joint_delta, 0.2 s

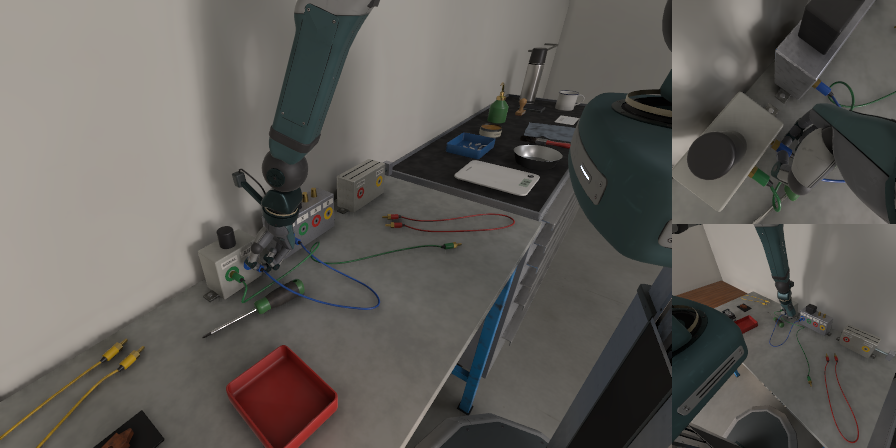R joints -6 69 90 10 116, 626 82 40, 37 58 -73, -14 -74 -66, 0, tips 16 35 105, 18 56 110, 7 45 63. Torso joints 858. Base. Camera 248 514 504, 35 -76 -54, -91 -41 -2

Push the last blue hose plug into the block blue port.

R500502493502499499t502513492i504483488m500500499 B500500500
